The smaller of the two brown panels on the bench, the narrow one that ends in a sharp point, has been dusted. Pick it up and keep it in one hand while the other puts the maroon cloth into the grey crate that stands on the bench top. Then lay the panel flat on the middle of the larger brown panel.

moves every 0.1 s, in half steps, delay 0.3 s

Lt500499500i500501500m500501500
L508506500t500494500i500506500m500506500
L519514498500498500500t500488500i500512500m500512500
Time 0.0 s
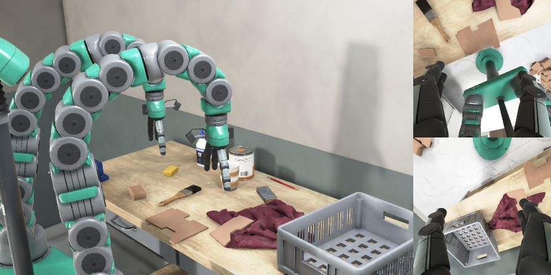C518 R501636585500600500472500596126t500425646i512574647m488574647e441559568 L454635656500600500528500404126t500575645i512426647m488426647e392564642

L536526496500494500500t500489500i500512500m500512500
L555538492498490498500t500490500i500511500m500511500
L570548491498488498500t500493500i500511500m500511500
L580554492499484496500t500495500i500511500m500511500
L584560491499480496500t500495500i500509500m500509500
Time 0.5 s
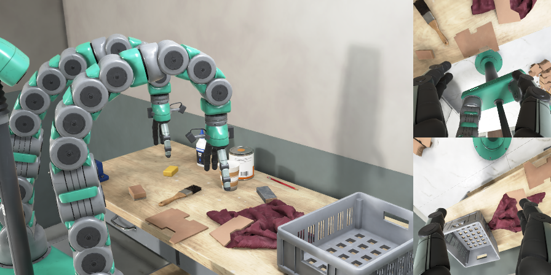C518 R501636585500600500472500596126t500425646i512574647m488574647e441559568 L459639655500600500531500405107t500563646i512439647m488439647e396565643

L584558491499478496500t500494500i500504500m500504500
L586560491499476494500t500492500i500503500m500503500
L584564491499476494500t500499500i500504500m500504500
L578568491499478494500t500489500i500513499m500513499
L574574492499478494500t500498500i500500499m500500499
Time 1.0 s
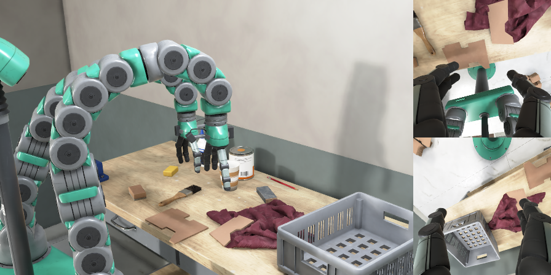C518 R501635585500600500472500596126t500425646i512574647m488574647e441559568 L481654653502600499546498411085t500554646i512451647m488451647e416576643

L567578493499480494500t500492499i500503500m500503500
L559586493499482494500t500502499i500494500m500494500
L543588493499486494500
L528584496499492496500
L515568499500496498500
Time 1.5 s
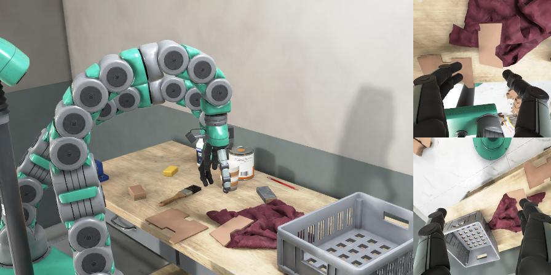C518 R501635585500600500472500596126t500425646i512574647m488574647e441559568 L501674651506600499563496422071t500545646i512457646m488457646e434591644

L508548500
L502526500
L498510502
hold
L500500500
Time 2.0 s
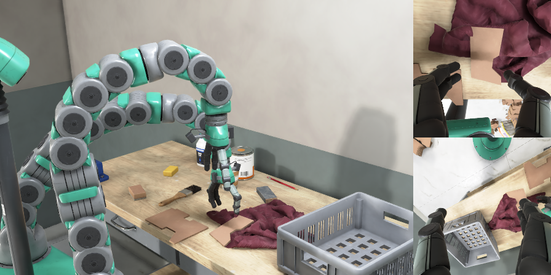C518 R501635585500600500472500596126t500425646i512574647m488574647e441559568 L507692650507600500567495426078t500548645i512453646m488453646e442602643

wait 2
L500502500
L502512500
L502526498500500498500
L503546497501500496500
L505558497501500496500
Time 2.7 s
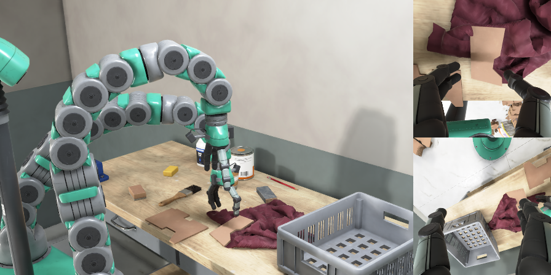C518 R501635585500600500472500596126t500425646i512574647m488574647e441559568 L506693650508600500567495426078t500548645i512453646m488453646e442602643

L504556499
L502544500
L500532500
L502524498
L504514499
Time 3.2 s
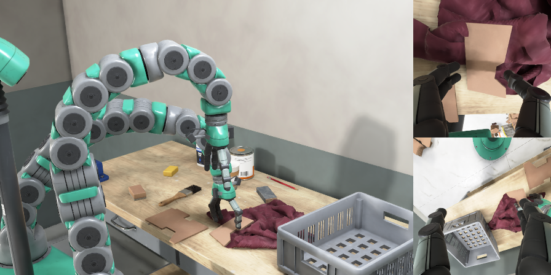C518 R501635585500600500472500596126t500425646i512574647m488574647e441559568 L507706650509600500567494426078t500548645i512453646m488453646e444608642

L502504500
hold
hold
L500502500t500496500i500503500m500503500
Lt500490500i500509500m500509500
Lt500488500i500513500m500513500
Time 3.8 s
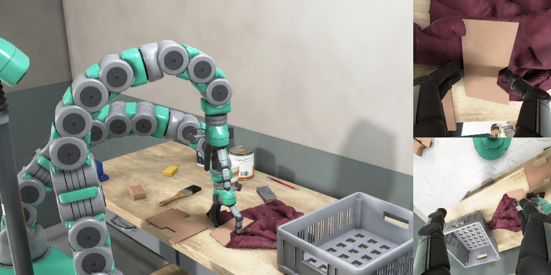C518 R501635585500600500472500596126t500425646i512574647m488574647e441559568 L508710650510600500567494426078t500548645i512453646m488453646e446611642

Lt500488500i500512500m500513500
Lt500499500i500501500m500501500
Lt500494499i500505500m500504500
L500502500t500488498i500509499m500508499
Lt500486498i500511499m500510499
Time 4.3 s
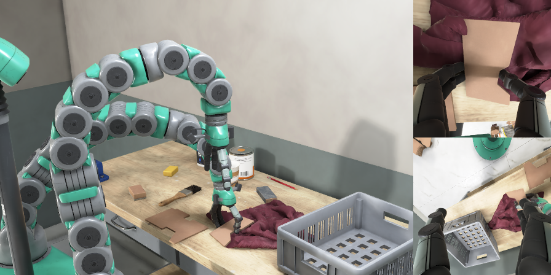C518 R501635585500600500472500596126t500425646i512574647m488574647e441559568 L508710650509600500567494426059t500538646i512463647m488462646e446611642

hold
Lt500487498m500510499
L500492498
L500480498
L502462500500500502500
L502446502501500506500
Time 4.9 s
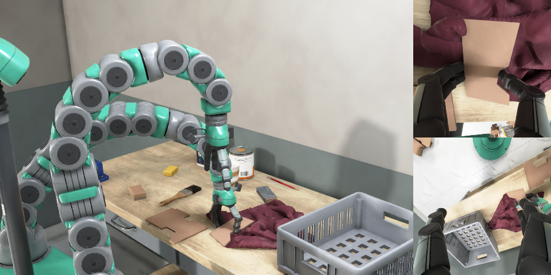C518 R501635585500600500472500596126t500425646i512574647m488574647e441559568 L508710650509600500567494426057t500537645i512463647m488462646e446611642

L500434500500500510500
L500432498499500512500
L500446500500500510500
L502464500501500506500
L500484502
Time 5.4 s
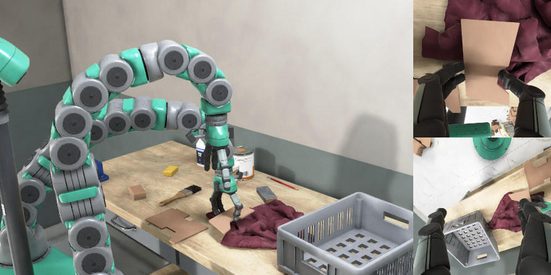C518 R501635585500600500472500596126t500425646i512574647m488574647e441559568 L508697649505600500567497426057t500537645i512463647m488462646e445606643

hold
hold
hold
R507502514t500505500i500495500m500495500 L494492501500504500500
R516506528t500511500i500489500m500489500 L487484503500512500500
R530512550t500511500i500489500m500489500 L480476508500520500500
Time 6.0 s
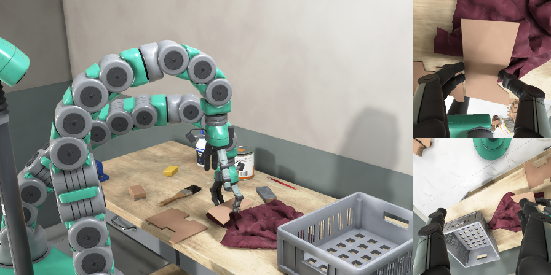C518 R501635585500600500472500596126t500425646i512574647m488574647e441559568 L508690650501600500567500426057t500537645i512463647m488462646e446605644

R539516571t500510499i500490499m500490499 L475472513500528500500
R546520585t500507500i500489500m500489500 L470472514500532502500
R549522591t500506500i500489500m500489500 L468474513500536502500
R552524594t500506500i500488500m500488500 L468478513500536500500
R554524595t500506500i500489500m500489500 L470482514500536500500
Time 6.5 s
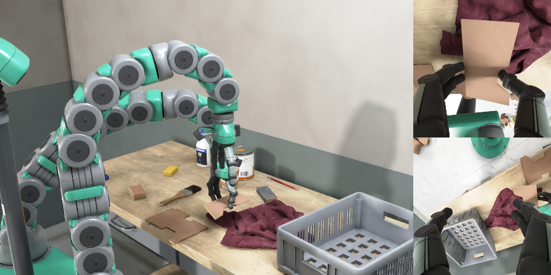C518 R507637595500600499472500596106t500438646i512561647m488561647e448560575 L504686651501600500556500417057t500537645i512463647m488462646e442600644

R553532592t500507500i500489500m500489500 L470486514500538500500
R551538592t500508500i500488500m500488500 L468488513500538500500
R548548587t500509500i500488500m500488500 L469490511500536500500
R546556585t500509500i500495500m500495500 L471492512502536502500
R546566576t500509500i500495500m500495500 L471496512502536502500
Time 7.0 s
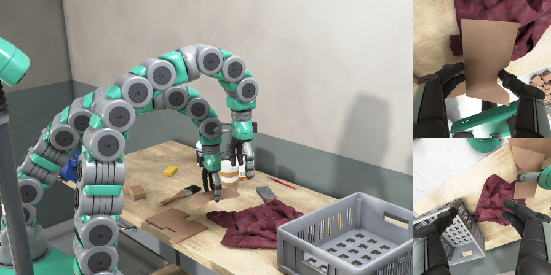C518 R520644620499600499472501596080t500447646i512544647m488544647e465566593 L496681655501600500525500403057t500537645i512463647m488462646e434593645

R539574571t500509500i500496500m500496500 L469498511500538500500
R533586561t500503500i500499500m500499500 L468498513500538500500
R529594552t500508499i500492499m500492499 L470498514500536500500
R524600540t500502500i500499500m500499500 L471500512500536500500e476488517
R516608528t500502500i500499500m500499500 L468504513500538500500
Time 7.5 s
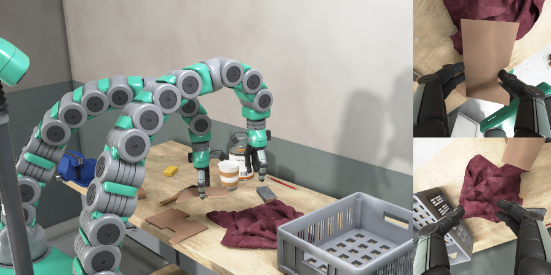C518 R532659641499600499472501596055t500461646i512533647m488533647e480578609 L487679658501600500491500400057t500537645i512463647m488462646e427589646

R512608519t500502500i500502500m500502500 L466504513500538500500
R508606512t500503500e517552526 L466502515500536500500
R505598505e513548524 L464504514500536500500
R502588498 L461508516502536500500
R500564500 L461508516502534500500
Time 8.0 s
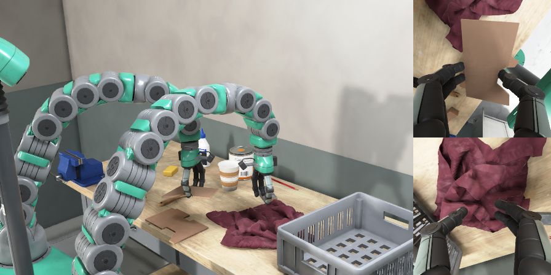C518 R538686652499600499472500596048t500465646i512530647m488530647e490593619 L479679661502600499457500410057t500537645i512463647m488462646e420585650

R500544500 L461508516500530502500
R498532498 L468508513500522502500
R498526498 L477504509500516500500
R500516498 L488500506
hold
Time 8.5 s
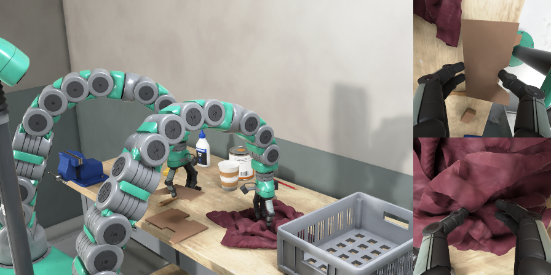C518 R539706653500600500472500596046t500468646i512531647m488531647e494603624 L468681665502600499431501428057t500537645i512463647m488462646e412583654

hold
hold
R500504500t500503500i500497500m500497500
R500506500t500505500i500495500m500495500
R500506500t500505500
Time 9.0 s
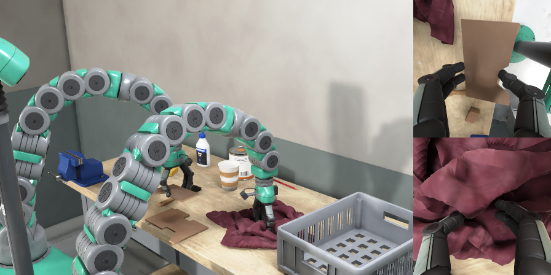C518 R539710652500600500472500596046t500468646i512531647m488531647e494605624 L465682667502600499426501433057t500537645i512463647m488462646e409582656

Rt500505500i500495500m500495500
Rt500505500i500495500
Rt500505500i500495500m500496500
Rt500505500i500495500m500496501
Rt500505500i500495500
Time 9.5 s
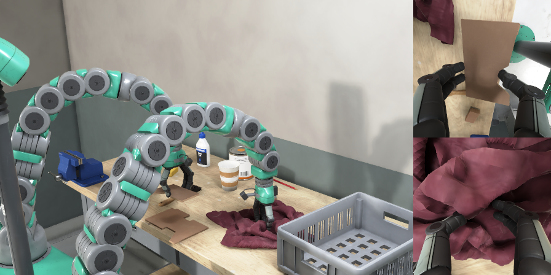C518 R539711653500600501472500596036t500474646i512525647m488528646e494605624 L465682667502600499426501433057t500537645i512463647m488462646e409582656

Rt500505500i500495500m500496500
Rt500505500i500495500m500495500
Rt500505500i500495500
Rt500505500i500495500m500496500
Rt500505500i500495500m500496501
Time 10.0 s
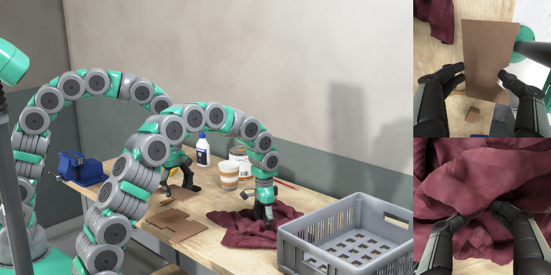C518 R539711653500600501472500596023t500481646i512518647m488524646e494605624 L465682667502600499426501433057t500537645i512463647m488462646e409582656

Rt500505500i500495500m500496501
Rt500505500i500495500m500496501
Rt500505500i500494500m500495500
Rt500505500i500494500m500495500
Rt500506499i500494499m500495500
